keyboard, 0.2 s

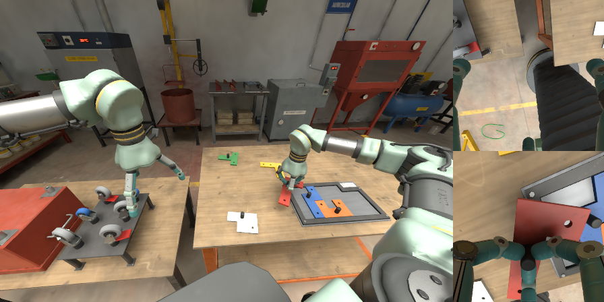R 268 505 445, 1 100 -1, 66 -2 -75, 10, tips 0 -13 132, 11 6 132, -11 7 132. L -208 321 284, 0 100 0, 91 0 41, 142, tips 0 82 147, 71 -41 147, -71 -41 147. Base. Head -24 35. Camera 583, 0 58 81, 100 0 0

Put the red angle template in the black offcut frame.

R> d31 f20 s7 q16 x10
